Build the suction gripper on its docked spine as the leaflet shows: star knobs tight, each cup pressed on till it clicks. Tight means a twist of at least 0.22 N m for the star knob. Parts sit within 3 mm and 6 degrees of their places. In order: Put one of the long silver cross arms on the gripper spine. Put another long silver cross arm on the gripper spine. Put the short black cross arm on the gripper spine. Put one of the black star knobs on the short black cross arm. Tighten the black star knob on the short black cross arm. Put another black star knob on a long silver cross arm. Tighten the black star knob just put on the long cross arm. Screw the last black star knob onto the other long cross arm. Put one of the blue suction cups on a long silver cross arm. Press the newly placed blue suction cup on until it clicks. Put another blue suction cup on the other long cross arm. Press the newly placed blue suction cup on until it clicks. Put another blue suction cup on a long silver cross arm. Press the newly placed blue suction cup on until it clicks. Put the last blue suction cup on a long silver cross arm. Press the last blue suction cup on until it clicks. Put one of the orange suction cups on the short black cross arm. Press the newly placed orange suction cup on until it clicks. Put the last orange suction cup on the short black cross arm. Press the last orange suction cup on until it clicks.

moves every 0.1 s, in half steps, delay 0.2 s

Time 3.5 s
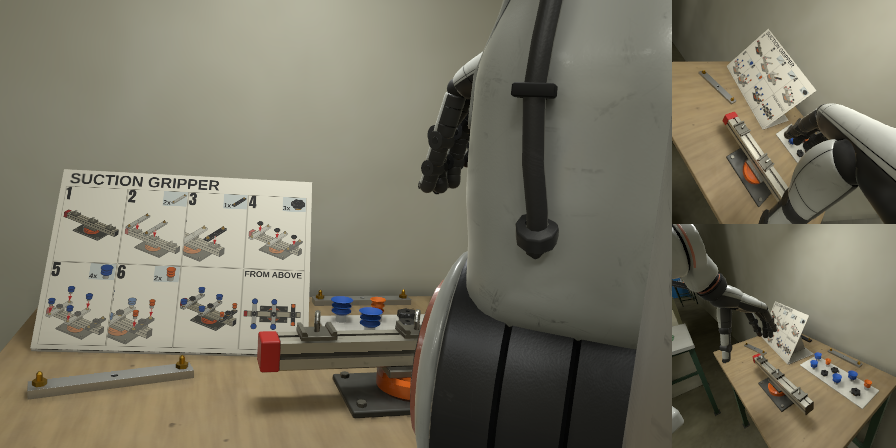C509 R544514419500600500441500580136t521485675i530648677m506649678r482650673l460647646e523437303

hold
Ri499500500m500498500
Ri497500500m500473498r500485502l500497502
Ri494500500m501437479r501441491l502469509
Ri493500499m502424446r502417458l509424494
Rm503447440r503431425l510415454
Rm502479458r502470436l506447436
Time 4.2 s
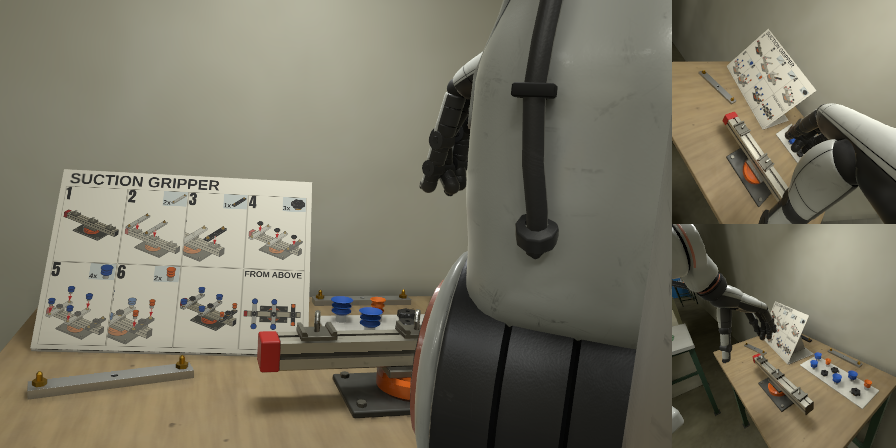C509 R544514419500600500441500580126t521485675i527648677m506615673r482624674l461637651e523437303

Rm501495485l501487452
Rm500498491r501500492l500501482
Rm500500494r501500497l501499495
Rm500500495l501500497 B500497500
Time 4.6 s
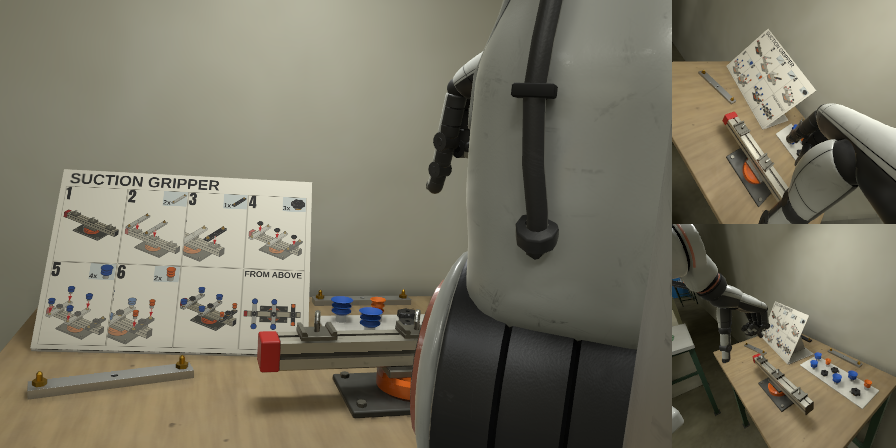C509 R544514419500600500441500581097t521484675i522643678m509562612r485557596l469554590e523437303

B498487500
R502500500l501501498 B497475500
Rl501501498 B496463500
B494453499
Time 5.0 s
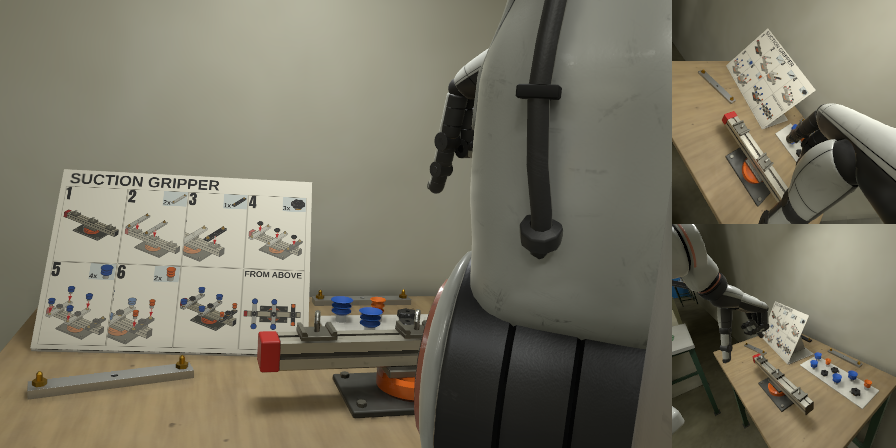C509 R547514420501600500441500580097t521484675i522643678m509562606r486557594l470554587e528437306

Rl500501499 B493446499
B493441499
B493438499
B493438500
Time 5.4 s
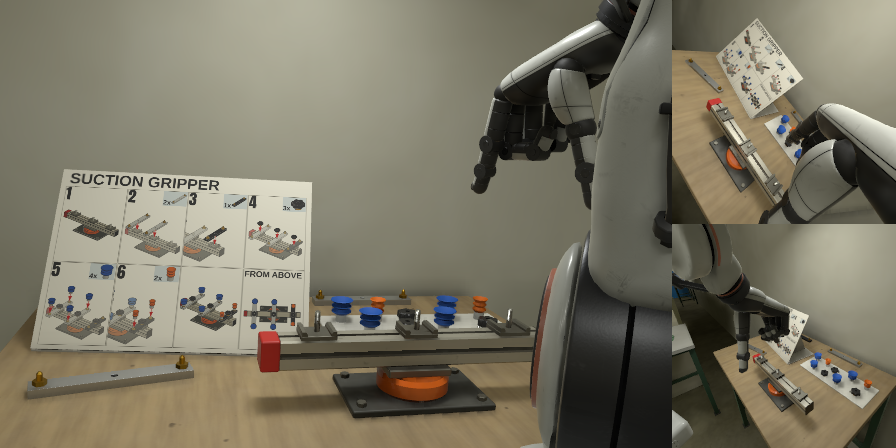C509 R566514431501600500441500581097t521484675i522643678m509562606r486557594l470555585e548437317

B493441500
B493445499
B494453499
B495463500
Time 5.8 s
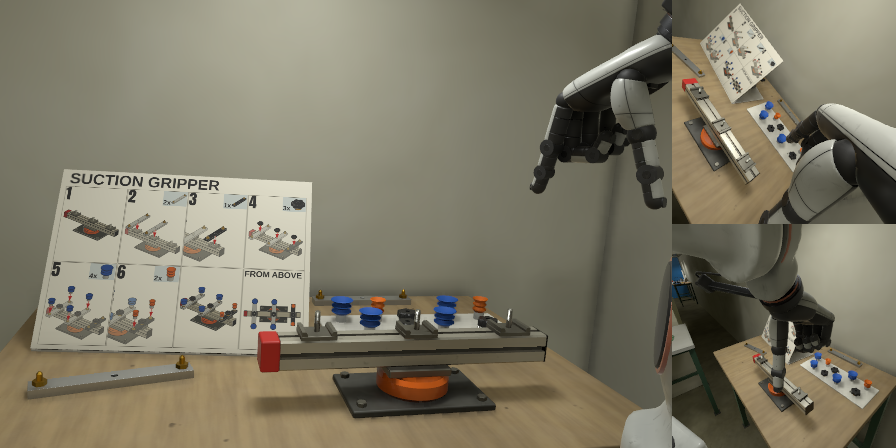C509 R587514443500600500441500581097t521484675i522643678m509562606r486557594l470555585e566437328

B497473500
B499486500
hold
hold
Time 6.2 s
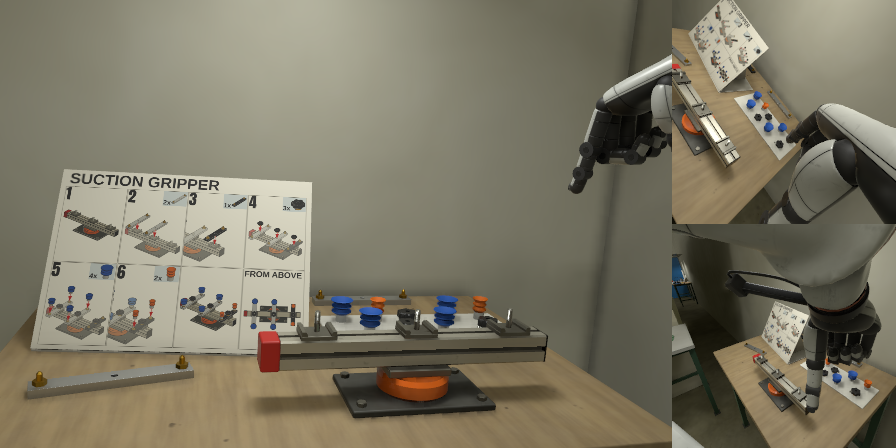C509 R603514452500600500441500581097t521484675i522643678m509562606r486557594l470555585e581437336

hold
hold
R478502499t500503501i500499500
R449506497t500508501i500493500
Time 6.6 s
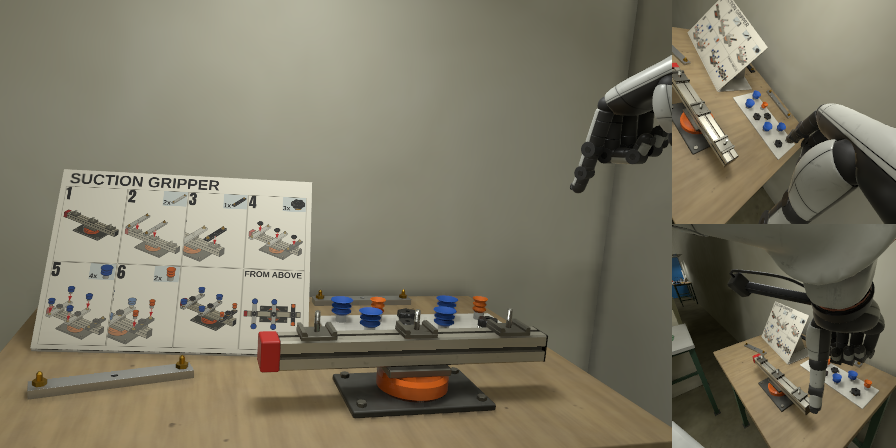C509 R603514452500600500441500581097t521484675i522643678m509562606r486557594l470555585e581437337

R424510494t500511501i500491499
R407514494t500512500i500492499
R399514495t500512500i500492499
R395514494t500513500i500488500
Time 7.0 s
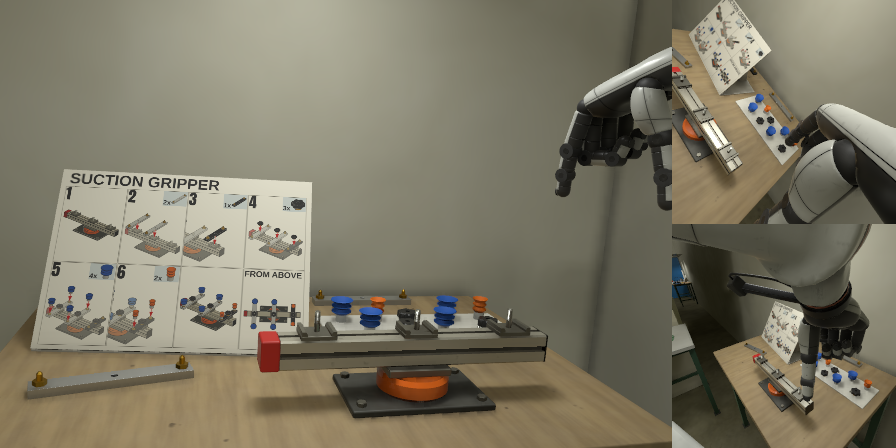C509 R593515452501600500441501581084t522493677i522635679m509562606r486557594l470555585e581437333

R395516492t500513500i500487500
R397516492t500512500i500487499
R399516495502502502500t500511500i500487491
R397516494502504502500t500510497i500488485
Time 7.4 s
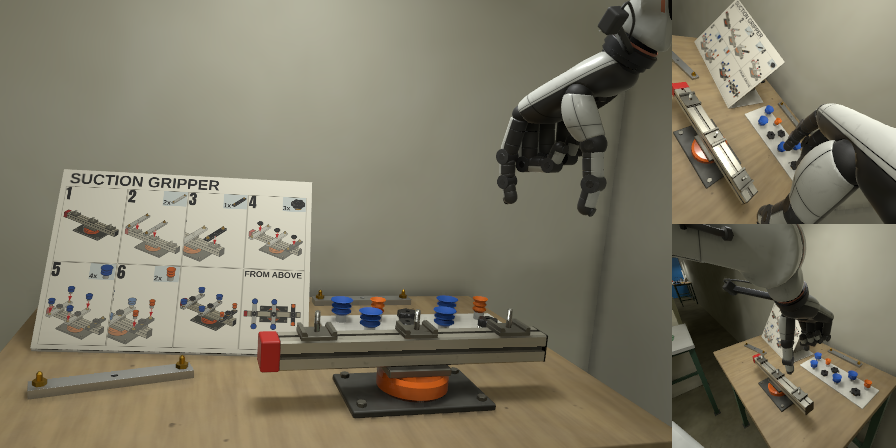C509 R571519451501600499441501581061t522509677i522621678m509562606r486557594l470555585e583438326

R399518495502506502500t500509491i502488481
R399518495t501510483i502491488
R397518494502504502500i501497494
R397520494502506502500t500504490i500499499
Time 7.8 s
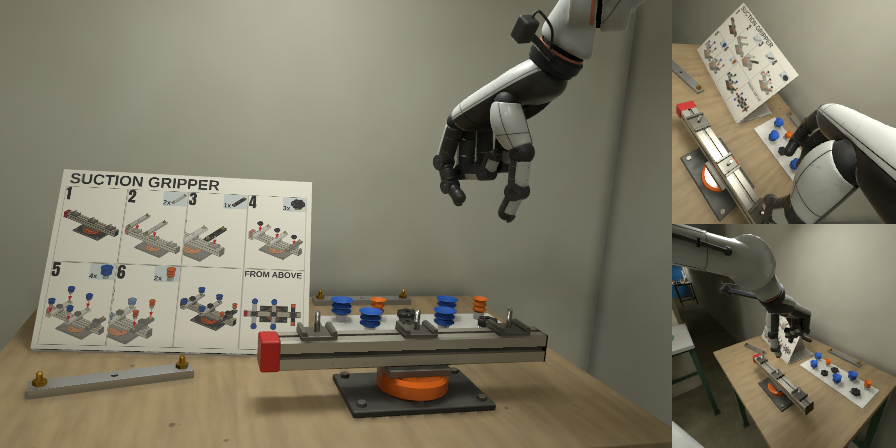C509 R548523450502600499444502583038t522523673i523603662m509562606r486557594l470555585e587438326

R397520494t501505494
R399522495501504504500i500499500
R399524495501504504500
R399524495502504502500t499499501i500498499
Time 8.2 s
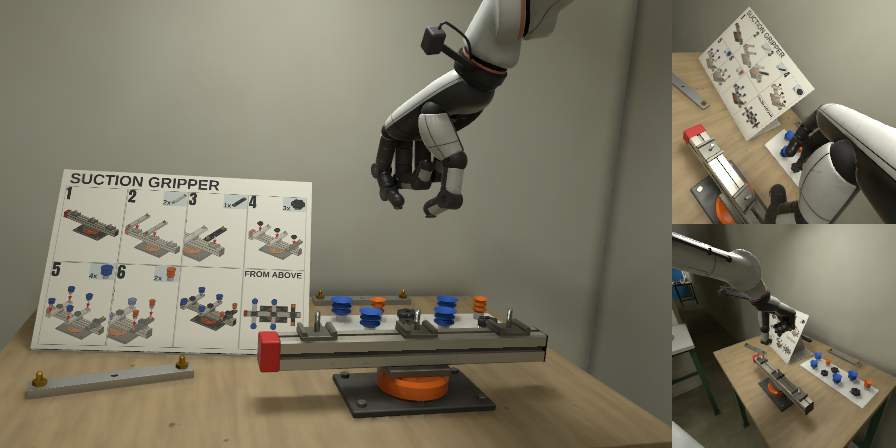C509 R526527449502600499446502584028t523531657i524599656m509562606r486557594l470555585e589437334

R399524495502504502500t500503500i501494498m500500497r500501497l500500498
R401526495502504502500t500502499i500500501m500501500r499500500l500500499
R403530494502504502500t500503499i500497500m500500499r500500499l500500499
R403532494502506502500t500500499i499503501m500500502r500500502l500500501
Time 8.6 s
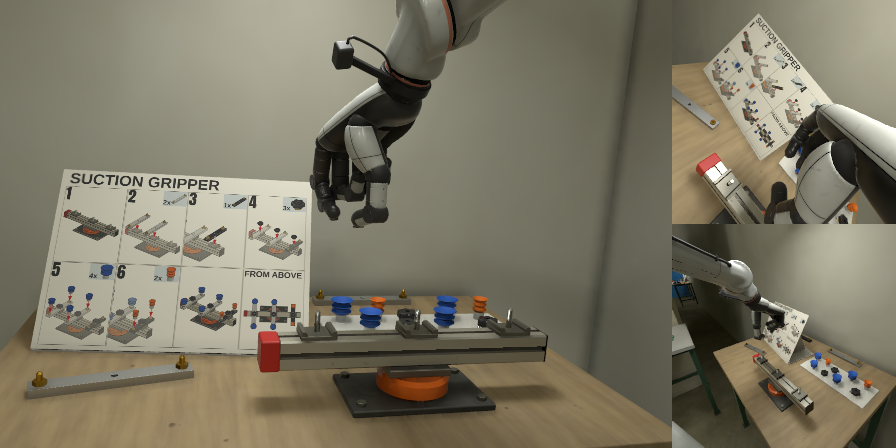C509 R503533448502600499449501586024t523534656i524596655m509562605r486557593l470556584e583437345

R403532496
R403534496501504504500
R407538496501504504500i500501500
R407542496502504502500l501500500
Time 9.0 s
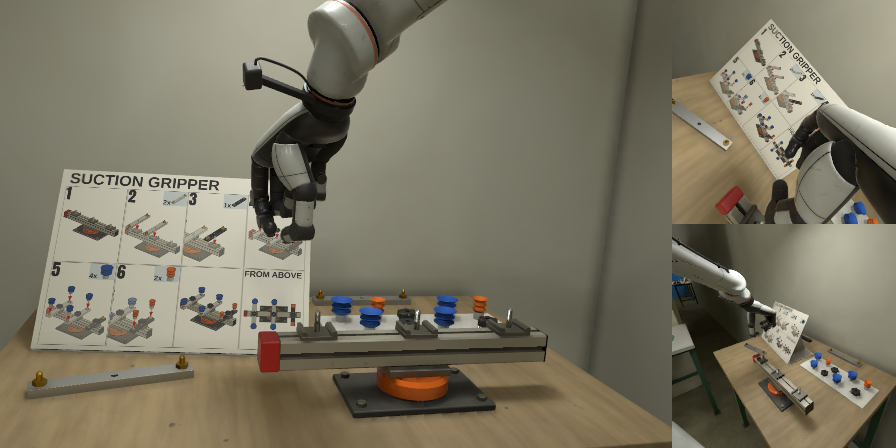C509 R481539447502600499452501588022t523536654i524597656m509562605r486557594l469556584e571438355

R411546495502506502500
R413550496
R417558497502502502500
R423566498
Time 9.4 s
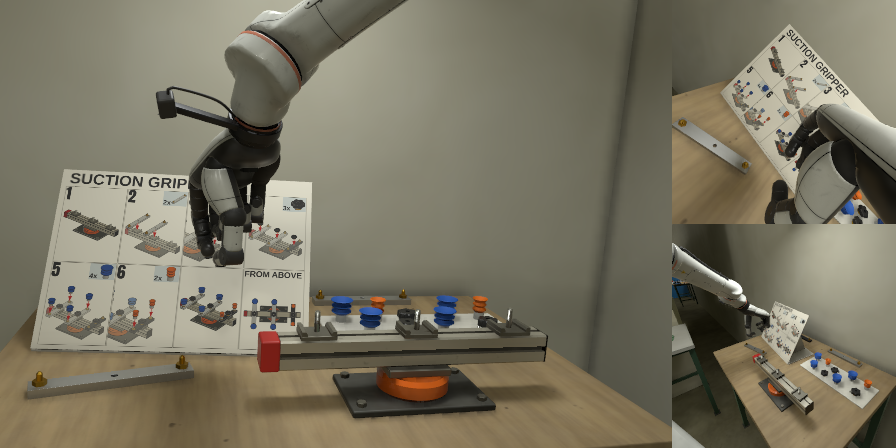C509 R460549446501600499456501590023t523535654i524598656m509562606r486557594l470556585e556444363

R437574497
R451580498
R469572500
R487556501
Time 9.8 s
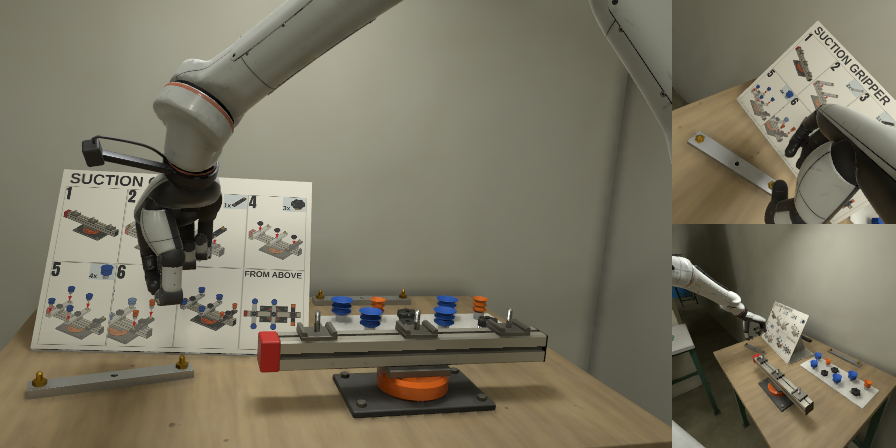C509 R443563446502600499456502590023t523535654i524598656m509562606r486557594l470556585e541453370

R500528502
hold
hold
hold
